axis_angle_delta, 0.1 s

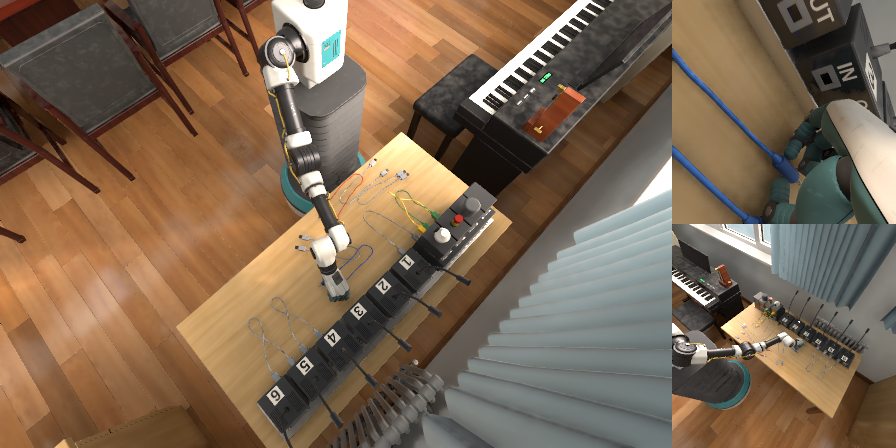R 641 -518 -1, 3 -37 -93, 100 6 1, 9, tips 18 30 106, 17 65 108, 7 43 74, -10 40 65, -21 39 59. Base. Camera 772 -629 1199, -25 24 -94, 69 73 0

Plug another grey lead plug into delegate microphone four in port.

position: -0.1 -0.1 -0.2; gripper: 1.0; thumb: 0.0 -0.1 0.0; index: -0.1 0.0 0.0; middle: 0.0 0.0 0.1; ring: 0.0 0.0 0.0; little: 0.0 0.0 0.0
base: 0.0 0.0 0.0
